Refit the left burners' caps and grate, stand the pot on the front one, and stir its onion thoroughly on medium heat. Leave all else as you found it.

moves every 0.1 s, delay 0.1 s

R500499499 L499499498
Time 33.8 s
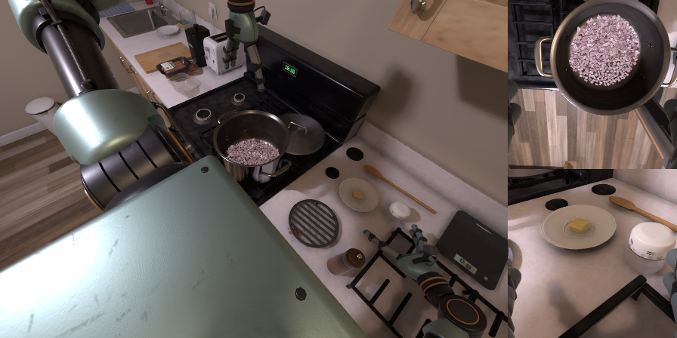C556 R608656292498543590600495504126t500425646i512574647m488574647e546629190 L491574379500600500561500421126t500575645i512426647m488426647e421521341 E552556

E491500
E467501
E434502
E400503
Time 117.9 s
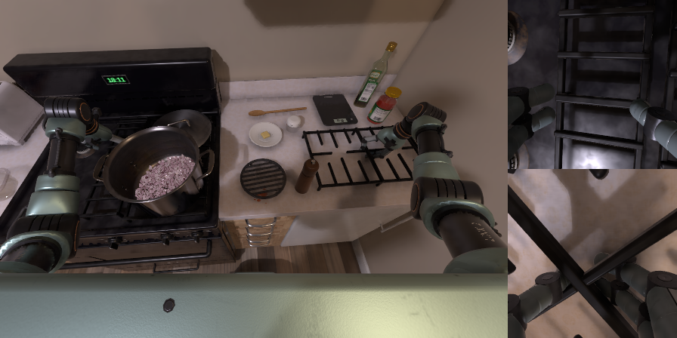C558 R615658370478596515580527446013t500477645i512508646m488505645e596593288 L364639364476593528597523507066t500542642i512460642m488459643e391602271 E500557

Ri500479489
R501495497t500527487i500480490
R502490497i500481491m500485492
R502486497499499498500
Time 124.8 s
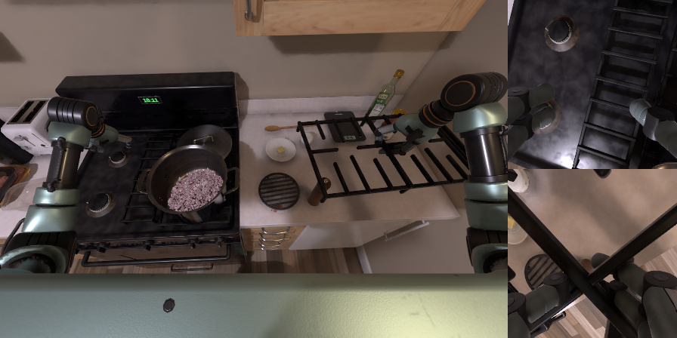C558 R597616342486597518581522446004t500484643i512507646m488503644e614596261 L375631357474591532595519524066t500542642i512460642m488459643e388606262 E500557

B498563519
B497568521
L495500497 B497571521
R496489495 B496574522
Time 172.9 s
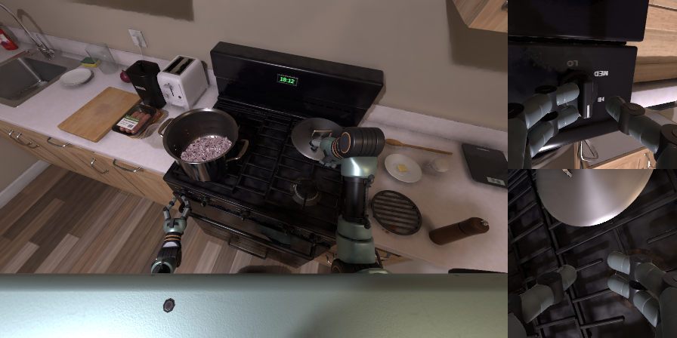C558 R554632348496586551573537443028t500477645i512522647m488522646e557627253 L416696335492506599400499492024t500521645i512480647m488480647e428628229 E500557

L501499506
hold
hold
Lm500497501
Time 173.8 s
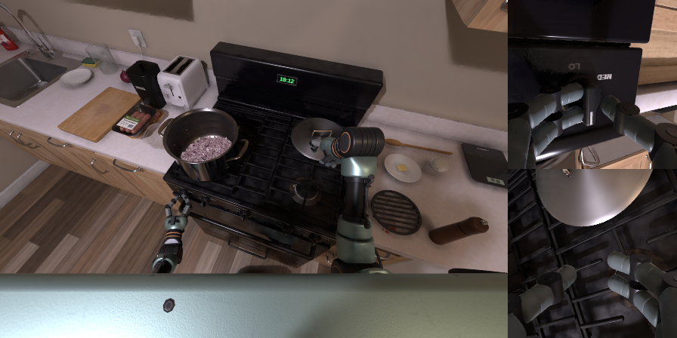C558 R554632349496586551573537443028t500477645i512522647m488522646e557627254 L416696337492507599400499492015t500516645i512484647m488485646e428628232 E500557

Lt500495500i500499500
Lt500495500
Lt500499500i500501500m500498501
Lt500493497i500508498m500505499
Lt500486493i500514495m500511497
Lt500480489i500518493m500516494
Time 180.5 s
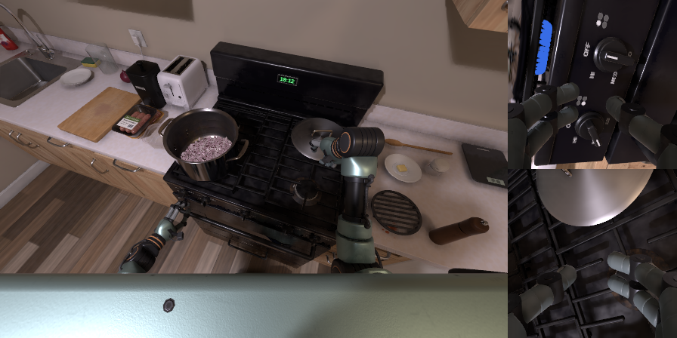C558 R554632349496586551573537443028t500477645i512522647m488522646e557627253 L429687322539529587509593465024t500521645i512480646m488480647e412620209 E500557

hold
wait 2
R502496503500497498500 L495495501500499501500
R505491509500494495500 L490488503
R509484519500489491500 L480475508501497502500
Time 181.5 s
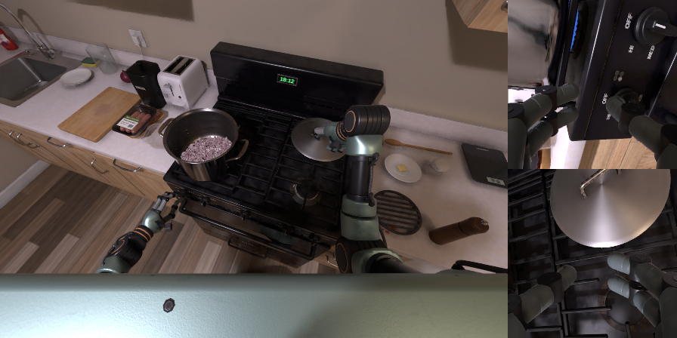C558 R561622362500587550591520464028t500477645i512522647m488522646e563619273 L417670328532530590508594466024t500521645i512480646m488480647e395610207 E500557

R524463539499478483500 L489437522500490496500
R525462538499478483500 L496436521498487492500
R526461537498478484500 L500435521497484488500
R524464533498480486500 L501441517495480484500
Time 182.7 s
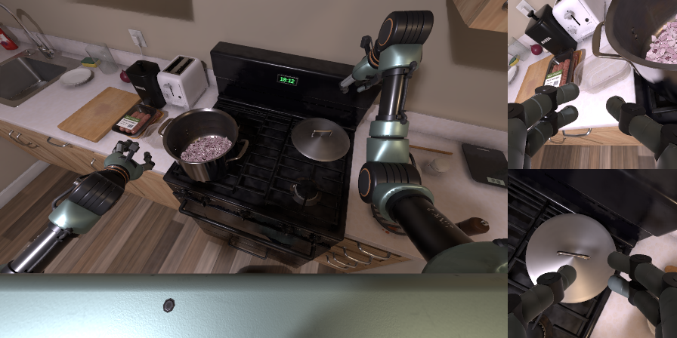C558 R579595389507587548596482519028t500477645i512522647m488522646e572594299 L407620343485550585578558480024t500521645i512480646m488480647e378600224 E500557

L504496502489480477500
L512497503489482476500
L520496504488484475500
R501499499 L529493506488488474500
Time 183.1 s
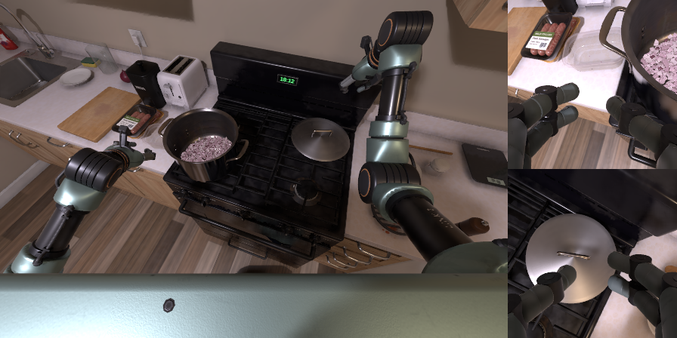C558 R579596389507587548597482518028t500477645i512522647m488522646e572594299 L408619344482567572596528498024t500521645i512480646m488480647e387610235 E500557

L534490507488492475500
L530490506491495481500
L521492504494498488500
L511495500497499494500
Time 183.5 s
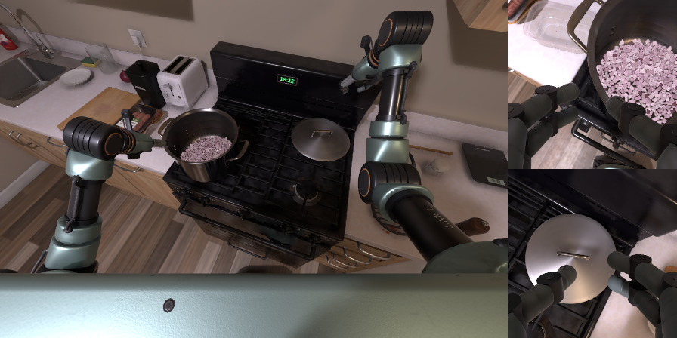C558 R579596389507587548597482518028t500477645i512522647m488522646e572594299 L420617347498581558600495509024t500521645i512480646m488480647e400617252 E500557

hold
L499499498
hold
hold
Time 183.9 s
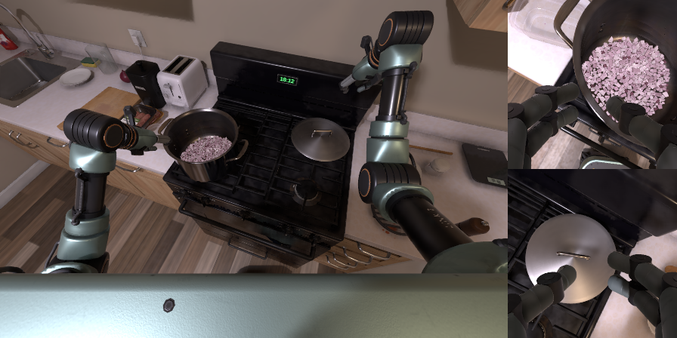C558 R579595389507587548597482518028t500477645i512522647m488522646e572594299 L423616347502583556599490510024t500521645i512480646m488480647e402617255 E500557

hold
R500499499t500497501i500503501m500503501
Rt500485505i500515504m500515504
Rt500469505i500532504m500531504
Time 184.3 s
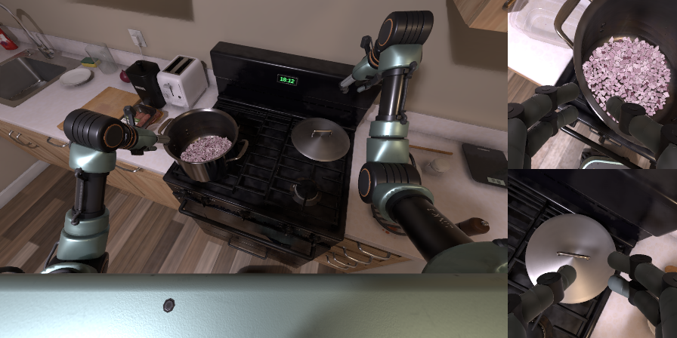C558 R579596389507587548597482518029t500476645i512522647m488522646e572594299 L423616347502583556599491510024t500521645i512480646m488480647e402617255 E500557

Rt500457500i500544499m500544500
Rt500466496
Rt500479495i500522495m500522495
Rt500489496m500510497
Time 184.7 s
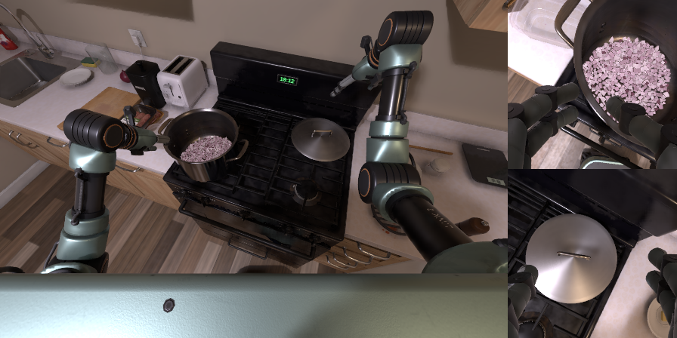C558 R578595389507587548597482518119t500431648i512567649m488567649e572594299 L423616347502583556599491510024t500521645i512480646m488480647e402617255 E500557

Rt500494498
Rt500498499
hold
B499499502
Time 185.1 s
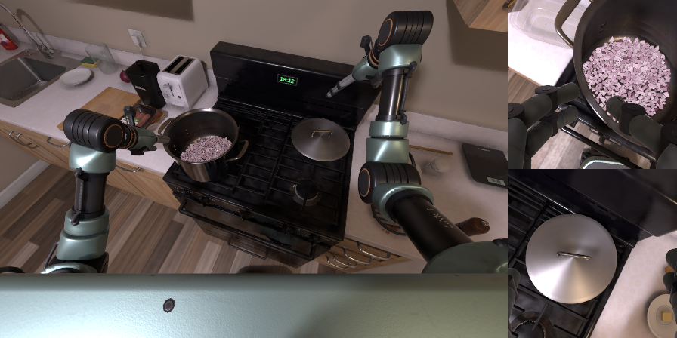C558 R578596389507587548597482518126t500424645i512573647m488574647e572594299 L423616347502583556599491510024t500521645i512480646m488480647e402617255 E500557

B496494506
B491488512
B486480519
B481473526
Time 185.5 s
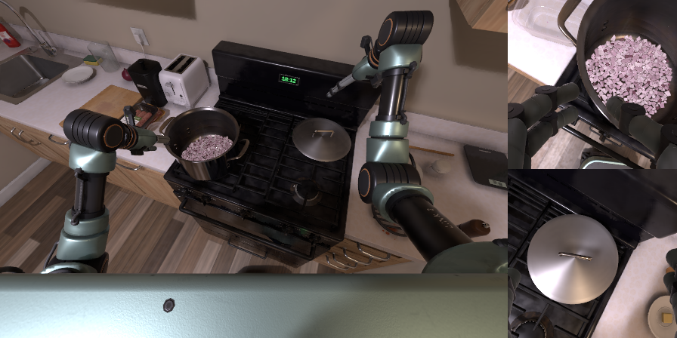C558 R579596389508587548596481519126t500425645i512574646m488574647e573594298 L423616347503583556599490510024t500521645i512480646m488480647e403617254 E500557

B476466532
B473461537
B469455543
B467451547
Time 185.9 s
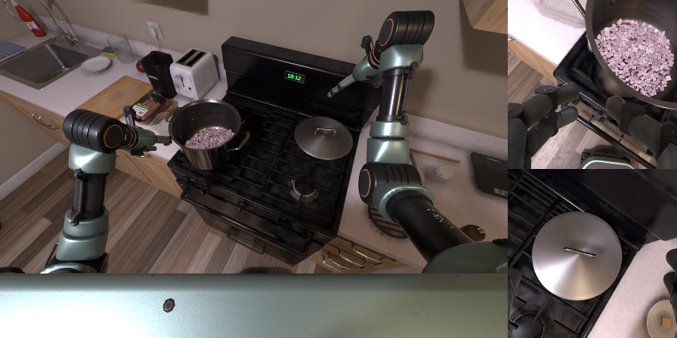C558 R579595389508587548597482518126t500425645i512574646m488574647e572594298 L423616347502583556599490510024t500521645i512480646m488480647e403617255 E500557

B463446552
B462443554
B461440557
B460438559
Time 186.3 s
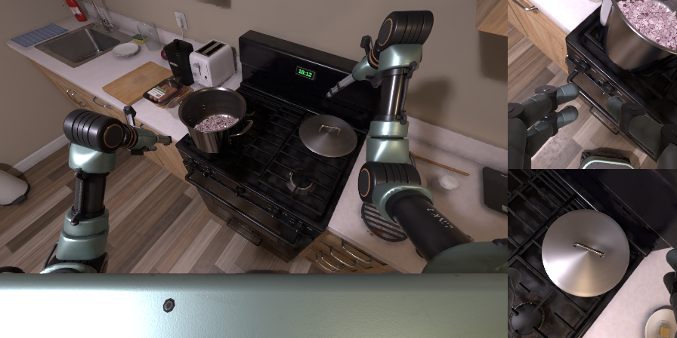C558 R579595389508587548597481518126t500425645i512574646m488574647e572594298 L423616347503583556599490510024t500521645i512480646m488480647e403617255 E500557

B458436561
B458437560
B458437560
B460439558
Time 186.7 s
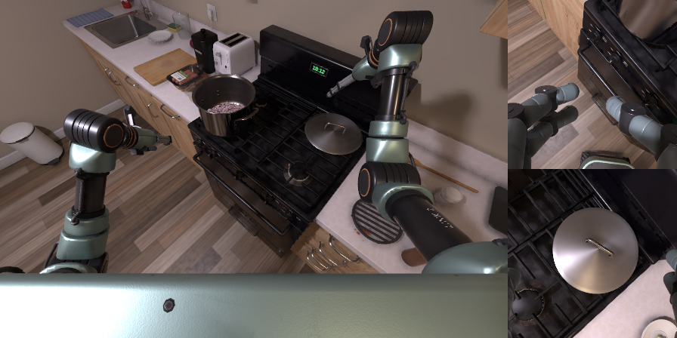C558 R579596389507587548597482518126t500425645i512574646m488574647e572594299 L423616347502583556599490510024t500521645i512480646m488480647e403617255 E500557

B462442556
B464446552
L500500501 B466450548
B468453545
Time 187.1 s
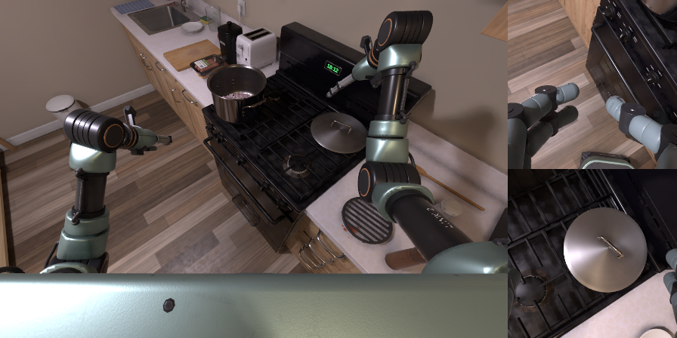C558 R578596390507587548597482518126t500425645i512574646m488574647e572594299 L423616348502583556599491510024t500521645i512480646m488480647e404618253 E500557

B472458540
B476465533
B480472527
B484478522
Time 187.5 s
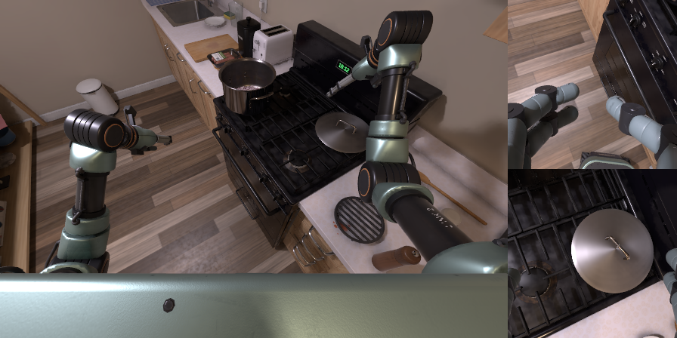C558 R578595389507587548597482518126t500425645i512574646m488574647e571594300 L423615348502583556599491510024t500521645i512480646m488480647e402618257 E500557

B489485516
B494492508
hold
hold
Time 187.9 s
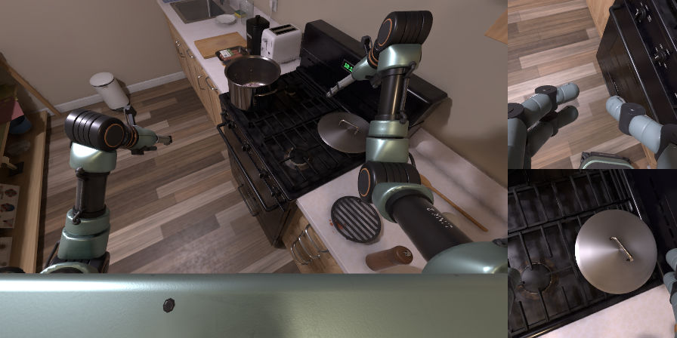C558 R578596389507587548597482518126t500425645i512574646m488574647e571594299 L423616348502583556599491510024t500521645i512480646m488480647e402618256 E500557

hold
hold
hold
hold
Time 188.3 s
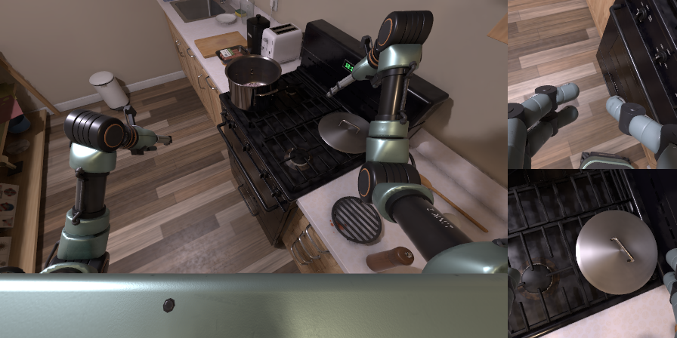C558 R579596389507587548597482518126t500425645i512574646m488574647e572594298 L423616347502583556599490510024t500521645i512480646m488480647e403617255 E500557

R501500498 L501500498
R500505499e499505501 L500505499e502506502
R499512499e499512501 L499512500e502513502
R500519499e499518501 L499519499e501520502
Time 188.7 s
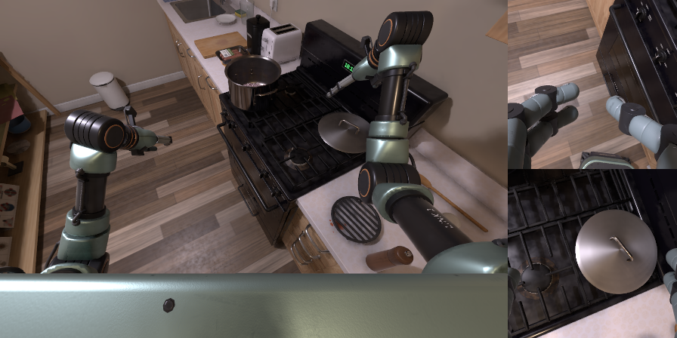C558 R578596389507587548597482518126t500425645i512574646m488574647e571595299 L423616347502583556599491510024t500521645i512480646m488480647e403619255 E500557

R500523499e499522500 L500523499e502523500
R501526499e500524499 L501525499e503524498
R500524498e499522499 L501523499e503523499
R500521498e499521500 L500522498e502522500
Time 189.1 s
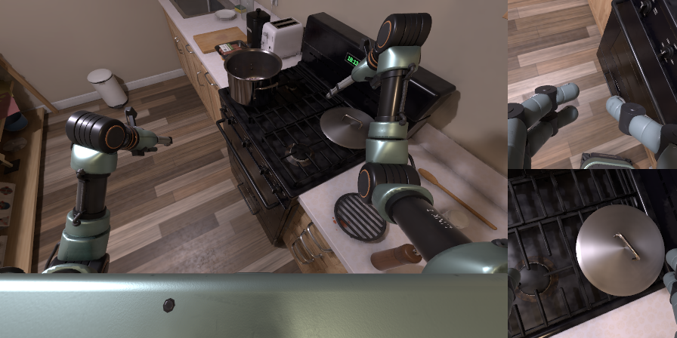C558 R578597389507587548597482519126t500425645i512574646m488574647e572596298 L423617347502583556599490510024t500521645i512480646m488480647e403619254 E500557

R500518499e499519501 L500520498e501521501
R500519499e500519502 L499519499e501521502
R500520499e500520501 L500520499e501522502
R500520499e500520501 L500520499e501522502
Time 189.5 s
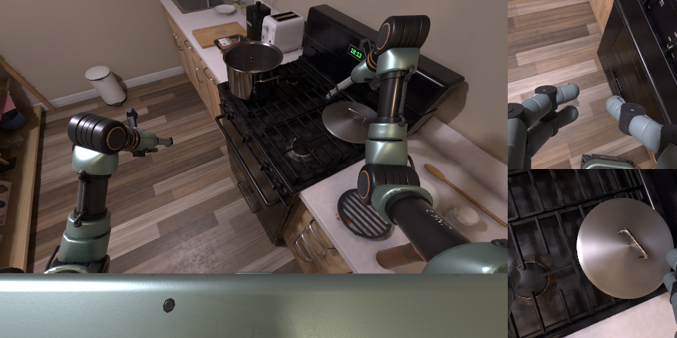C558 R578597389507587548597482518126t500425645i512574646m488574647e572596298 L423617347502583556599491510024t500521645i512480646m488480647e403619255 E500557

R501520499e500520501 L500520498e502522502
R501520499e500520501 L500520499e501522501
R500520499e499521501 L500521499e502522501
R500521498e499522501 L500522499e502523501
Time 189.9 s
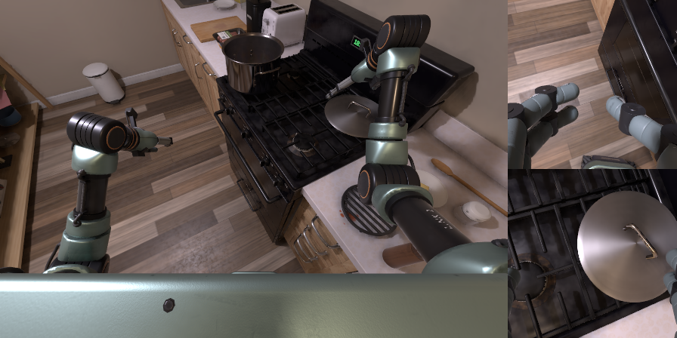C558 R579597389507587548597482518126t500425645i512574646m488574647e572595298 L423617347502583556599491510024t500521645i512480646m488480647e403618254 E500557

R500520499e499521501 L500520499e501522502
R500518499e500520502 L500518499e501522503
R500514499e499518503 L500514498e500520506
R500508498e499511503 L500507499e500513505
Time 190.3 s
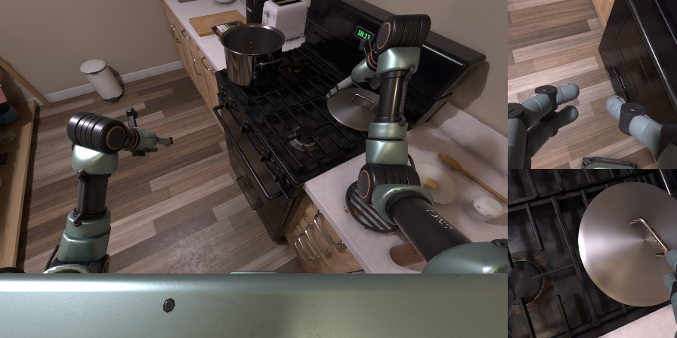C558 R578597389507587548597482518126t500425645i512574646m488574647e572595298 L423617347502583556599491510024t500521645i512480646m488480647e403618255 E500557

L500501499
hold
hold
hold
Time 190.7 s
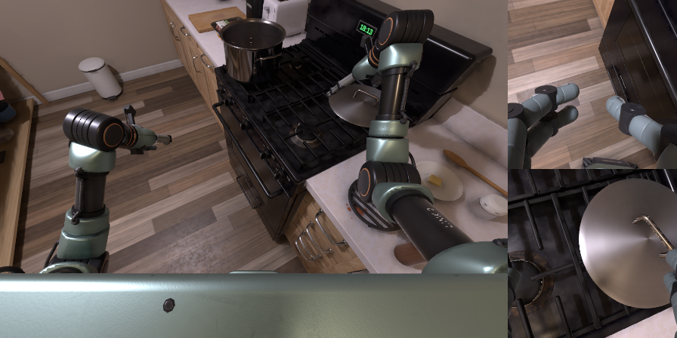C558 R578595389507587548597482518126t500425645i512574646m488574647e572594299 L423615347502583556599491510024t500521645i512480646m488480647e402617256 E500557

hold
R507500499499500501500t500510500i500491500m500491500
R516501499497500503500t500513500i500488500m500488500
R531502496494501507500t500512500i500489500m500489500
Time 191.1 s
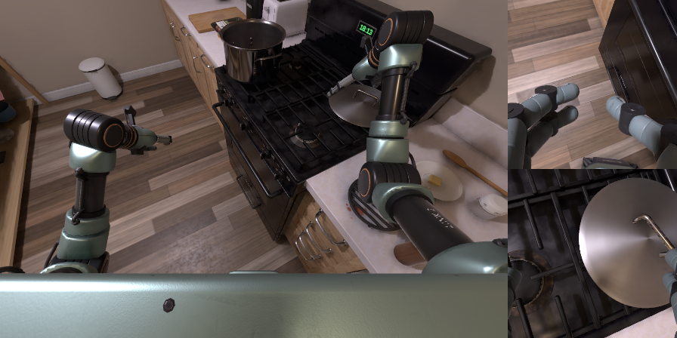C558 R579596389507588548597482519126t500428645i512571647m488571647e572594299 L423616347502583556599491510024t500521645i512480646m488480647e403617256 E500557

R545504493492502510500t500509500i500489500m500490500
R556503488491502512500t500506500i500489500m500489500
R560502484491503514500t500505500i500489500m500489500
R563500478492504514500t500505500i500489500m500490500
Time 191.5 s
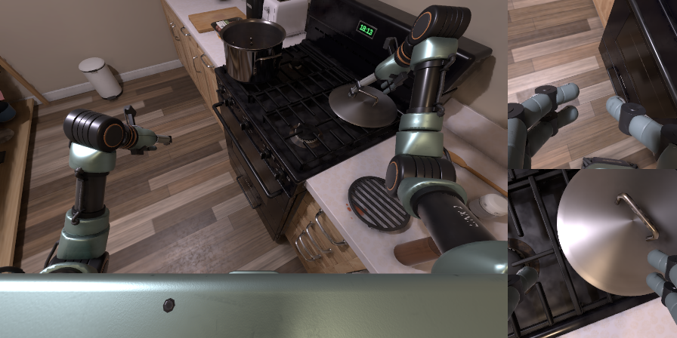C558 R598597386495593537598499517095t500442646i512553647m488554647e591584297 L423616347502583556599491510024t500521645i512480646m488480647e402617256 E500557

R562498474494504514500t500507500i500489495m500489497
R561497471497504513500t500508500i500488491m500489493
R558497469498505512500t500509500i500487485m500488487
R556498467500504510500t500509496i500489489m500488487
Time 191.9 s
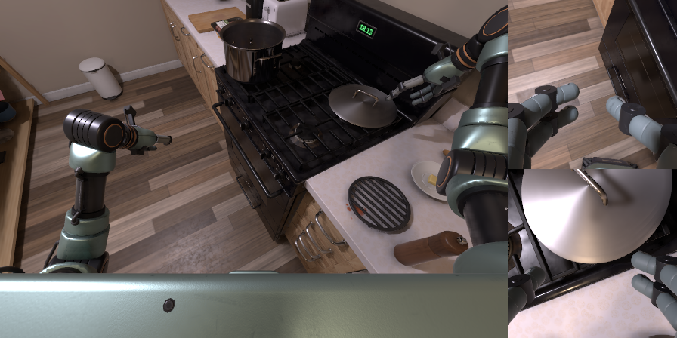C558 R620597377480593531598517512075t500449646i512540642m488542644e605577292 L423615347502583556599491510024t500521645i512480646m488480647e402617256 E500557

R555499466501504508500t500509492i500490493m500489491
R555502464502503505500t500508490i500490498m500490496
R552504463502502503500t500511487i500494499m500491498
R552508461502501499500t500510491i500495499m500494499
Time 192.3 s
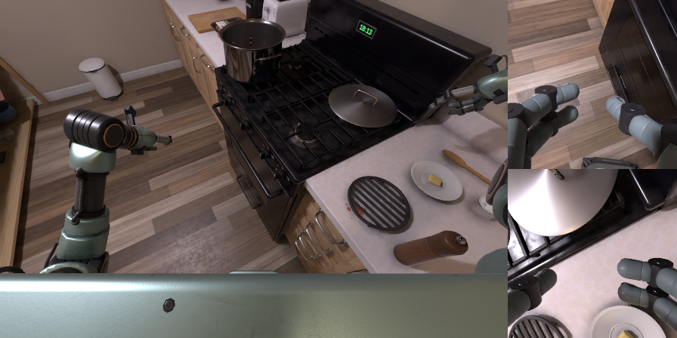C558 R643597364470590533595529507048t500461638i512526631m488527631e617571283 L423615347502583556599491510024t500521645i512480646m488480647e402617256 E500557

R550512462502500495500t500508495i500495500m500495500
R547517463501497490500t500506499
R546521462499494487500t500505500
R543525463497491483500t500507500
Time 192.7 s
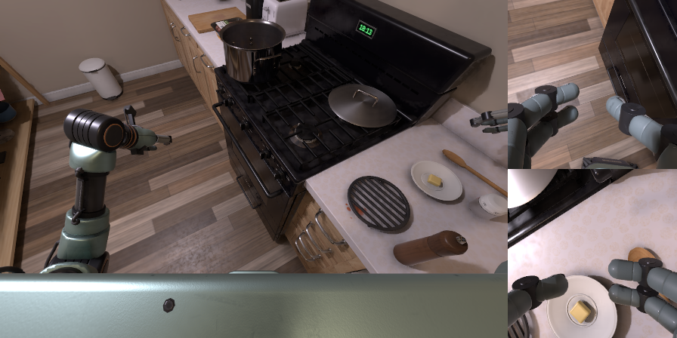C558 R667604346477591534597521509029t500473629i512520631m488520631e626568270 L423615347502583556599491510024t500521645i512480646m488480647e402617256 E500557

R541527464495488480500t500505499i500498499m500498499
R537528466492485479500t500503500i500500499m500499500
R534529467490482478500t500501499i500498499m500498499
R527527472489482479500t500504498i500496498m500496498
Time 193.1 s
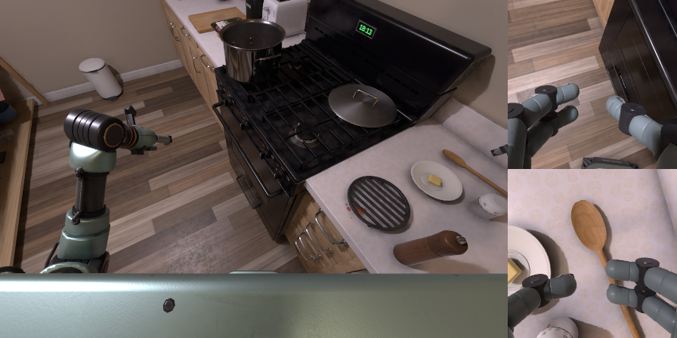C558 R682614334494596526597500524023t500479629i512518630m488519630e628569265 L423615347502583556599491510024t500521645i512480646m488480647e402617256 E500557

R522523476489483482500t500501500i500501500m500501500
R515516483491486487500t500500501i500502501m500502501
R509510489494491491500
R503503495497496496500
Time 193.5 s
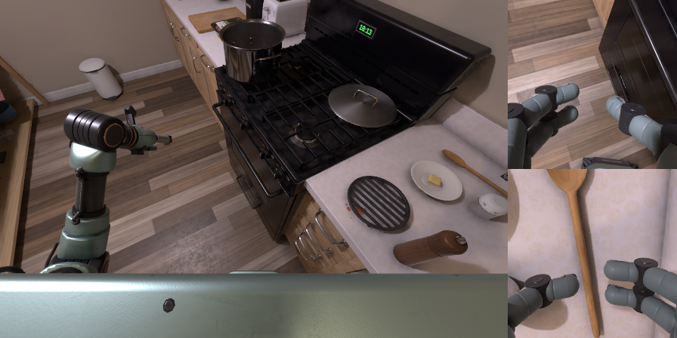C558 R693625323515598512585482549021t500480629i512518630m488519630e629573259 L423615347502583556599491510024t500521645i512480646m488480647e402617256 E500557

hold
R498498499500500500500
hold
hold
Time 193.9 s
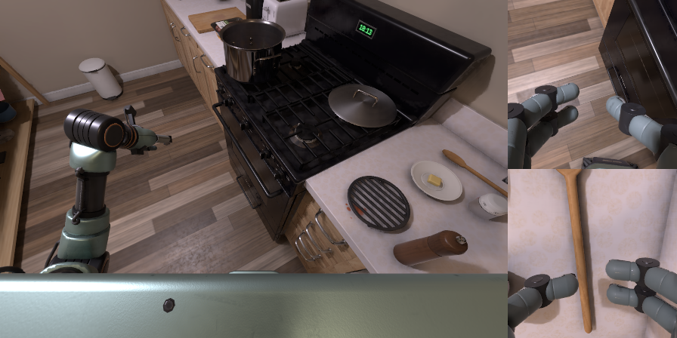C558 R694625323516598510584481551022t500480629i512519630m488519630e629573260 L423616347502583556599491510024t500521645i512480646m488480647e402618256 E500557

hold
hold
R498499499
R497498499
hold
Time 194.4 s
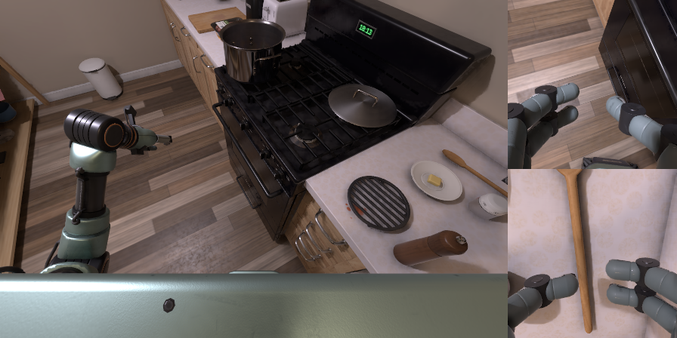C558 R694625323517598510584481551022t500480629i512519630m488519630e629573259 L423616347502583556599491510024t500521645i512480646m488480647e402618256 E500557

hold
hold
R497504500500499500500t500499500i500501500m500501500
R495510502
R494518505500498499500
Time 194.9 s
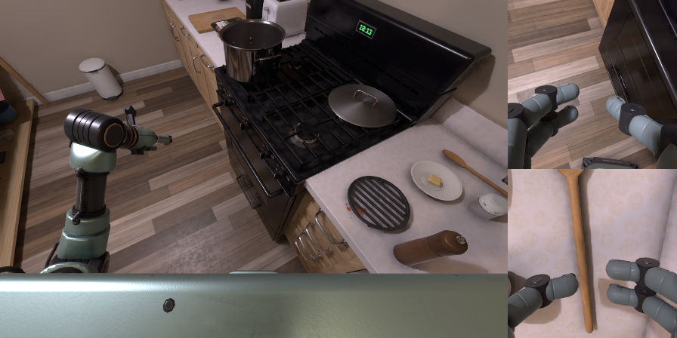C558 R693626323517598510584480551022t500480629i512519630m488519631e629573259 L423615347502583556599491510024t500521645i512480646m488480647e402618256 E500557

R493523506500498499500i500501500
R494522504500498500500
R496517501
R498512500
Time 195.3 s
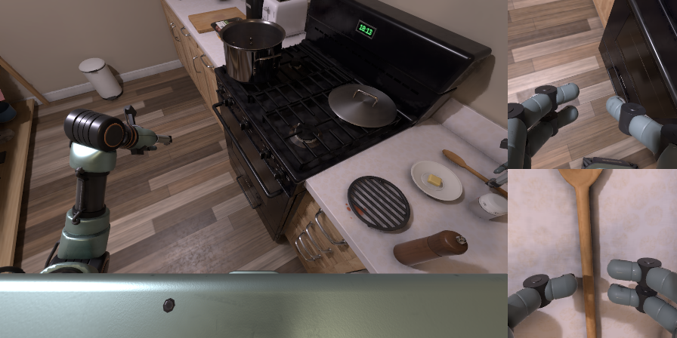C558 R691635325517598510582480553024t500479629i512520630m488520631e627577261 L423616347502583556599491510024t500521645i512480646m488480647e402618256 E500557

R498510499
R499504499
R499501499
hold
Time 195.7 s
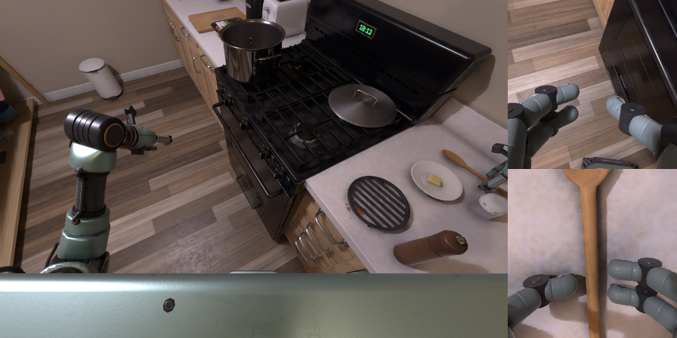C558 R691639325516598511582481553024t500479629i512520630m488520631e626579262 L423615347502583556599491510024t500521645i512480646m488480647e402618256 E500557

hold
hold
R498499499501499499500
hold
R499500499
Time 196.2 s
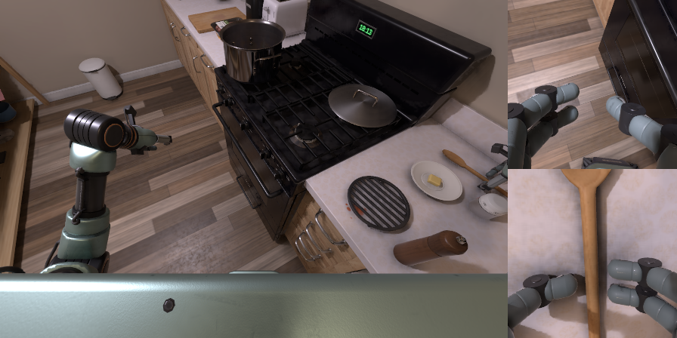C558 R691640326517598511582479554024t500479629i512520630m488520631e626579261 L423616347502583556599491510024t500521645i512480646m488480647e402618256 E500557

hold
R499500499
hold
R499500498
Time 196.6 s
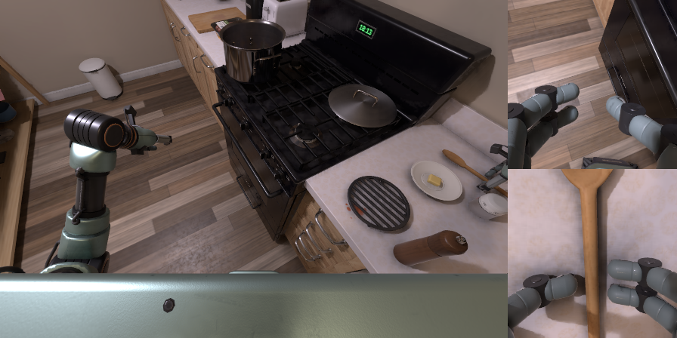C558 R691640326517598511582479554024t500479629i512520630m488520631e626579261 L423616347502583556599491510024t500521645i512480646m488480647e402618256 E500557

R499498499t500499501
hold
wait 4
Rt500505500i500495500m500495500
hold
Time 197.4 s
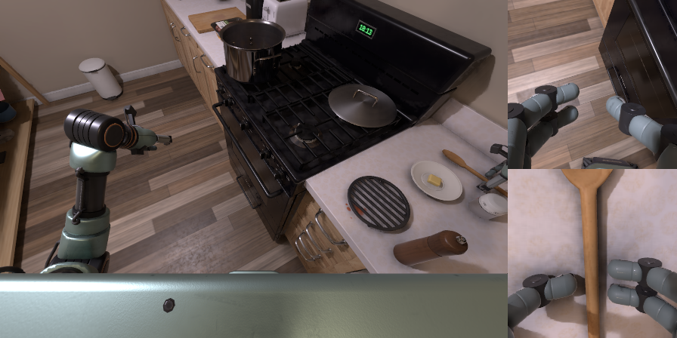C558 R691640326517598511582479554024t500479630i512520630m488520631e626579262 L423616347502583556599491510024t500521645i512480646m488480647e402618256 E500557

Ri500495500m500495500
Rt500503500i500495500m500495500
Rt500503500i500495500m500495500
Rt500503500i500495500m500495500
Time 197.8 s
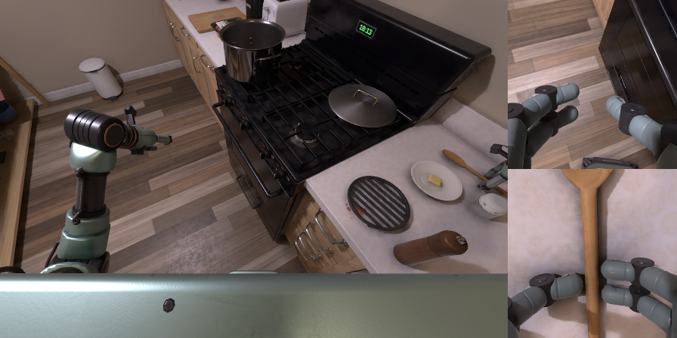C558 R691640326517598511582479554014t500484630i512514631m488514631e626579261 L423616347502583556599491510024t500521645i512480646m488480647e402618256 E500557

Rt500504500i500495500m500495500
Rt500504500i500495500m500495500
Rt500501499i500499499m500499499
Rt500503497i500498498m500497498
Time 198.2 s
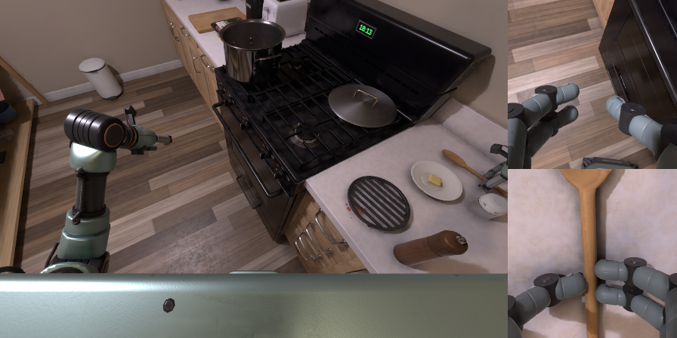C558 R691640326517598512582479554006t500487630i512510631m488510631e626579262 L423616347502583556599491510024t500521645i512480646m488480647e402618256 E500557

Rt500505495i500496496m500496496
Ri500496497m500496497
Rt500506497i500495498m500495498
hold
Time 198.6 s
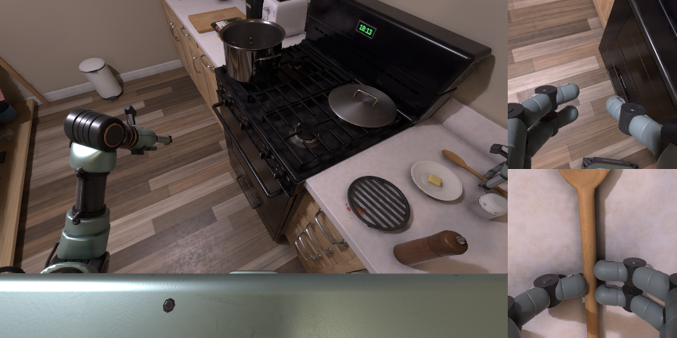C558 R691640326517598511582479554005t500487629i512509630m488509630e626579261 L423616347502583556599491510024t500521645i512480646m488480647e402618256 E500557

hold
hold
hold
R499496499 L499497499
R499491499e499493502 L499492499e501493501
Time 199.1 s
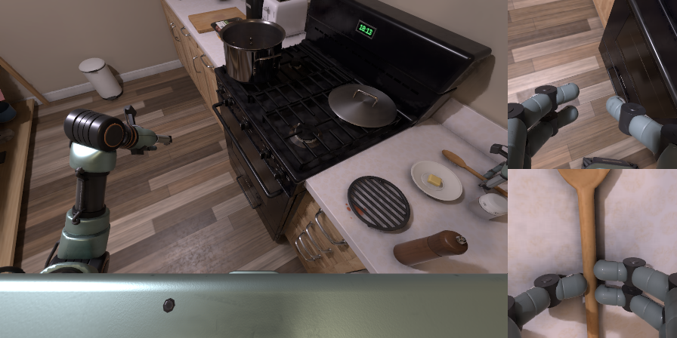C558 R691640326517598511582479554005t500487629i512509630m488509631e626579261 L423615347502583556599491510024t500521645i512480646m488480647e402617256 E500557

R499484499e499485502 L499485499e501485500
R498478498e499479502 L499479499e501479500
R498474498e500477501 L498475498e500477502
R499469498e501475500 L499470498e500475505
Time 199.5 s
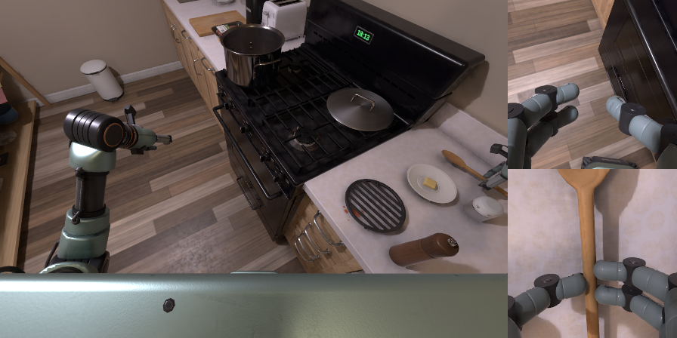C558 R691640326517598511582480554005t500487629i512509630m488509631e626580261 L423615347502583556599491510024t500521645i512480646m488480647e402619256 E500557

R499472499e500477501 L499474499e501477503
R499475499e500477502 L499476499e501478501
R498477499e499479502 L498479499e501479500
R498476499e500478501 L499477499e501478501
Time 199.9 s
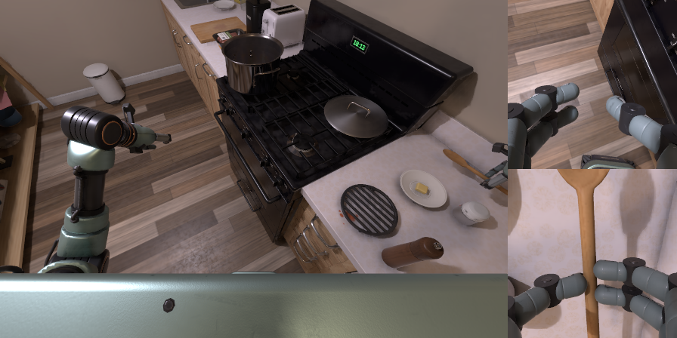C558 R691639326517598511582479554005t500487629i512509630m488509631e626580261 L423614347502583556599491510024t500521645i512480646m488480647e402618257 E500557

R498476498e499478502 L499477499e501478501
R499476498e499478502 L499477499e501478501
R499477498e499478502 L498478499e501479500
R499476499e499478502 L498478499e501478501
